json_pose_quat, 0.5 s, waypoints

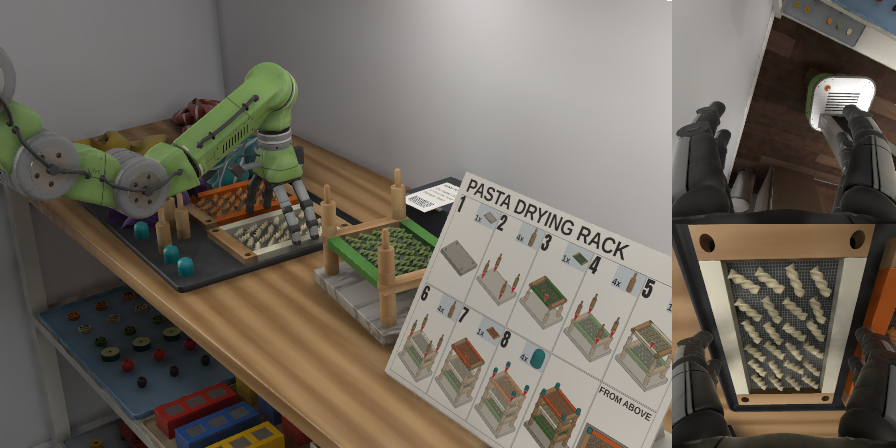R 600 -303 27, 0 0 -100, 37 93 0, 126, tips 18 -85 140, 18 85 140, -18 85 140, -18 -85 140. L 246 437 68, 0 0 -100, 0 -100 0, 126, tips 18 74 147, 18 -74 147, -18 -74 147, -18 74 147. Base. Camera -744 -1438 803, 73 55 -41, 58 -81 -5
{"right": {"position": [0.600, -0.303, 0.027], "rotation": [0.000, -0.190, -0.982, -0.002], "gripper": 0.126, "thumb": [0.018, -0.085, 0.140], "index": [0.018, 0.085, 0.140], "middle": [-0.018, 0.085, 0.140], "ring": [-0.018, -0.085, 0.140]}, "left": {"position": [0.246, 0.437, 0.068], "rotation": [0.000, 1.000, 0.000, -0.001], "gripper": 0.126, "thumb": [0.018, 0.074, 0.147], "index": [0.018, -0.074, 0.147], "middle": [-0.018, -0.074, 0.147], "ring": [-0.018, 0.074, 0.147]}, "base": [0.000, 0.000, 0.000]}

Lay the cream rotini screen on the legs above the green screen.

{"right": {"position": [0.599, -0.303, 0.012], "rotation": [-0.001, -0.190, -0.982, -0.002], "thumb": [0.018, -0.086, 0.140], "index": [0.018, 0.086, 0.140]}}
